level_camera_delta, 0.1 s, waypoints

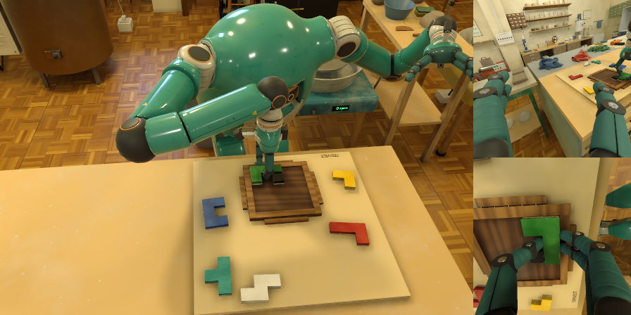R 71 703 653, -1 100 0, -9 0 100, 23, tips 0 -21 145, 12 19 146, -12 18 146. L 509 517 785, -34 7 -94, -91 23 35, 126, tips 0 75 145, 12 -74 147, -12 -74 147. Base. Camera 745, 0 71 70, 100 0 0

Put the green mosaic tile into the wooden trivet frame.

R500496500500500501515t500490500i500510500m500511500 B500500500
